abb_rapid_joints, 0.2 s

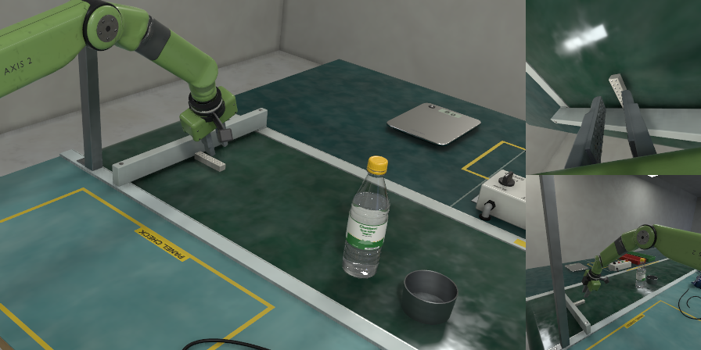R joints -48 74 51 7 35 -102, 415 519 57, 18 42 -89, -74 -53 -40, 24. Camera 383 -752 698, 9 87 -48, 100 -6 7
MoveAbsJ [-48.5,73.6,51.0,7.3,35.5,-101.5], vmax, fine, tool0;
g_MoveTo 23.8;

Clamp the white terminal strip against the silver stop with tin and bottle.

MoveAbsJ [-45.6,70.4,56.4,6.7,34.1,-90.4], vmax, fine, tool0;
g_MoveTo 63.8;
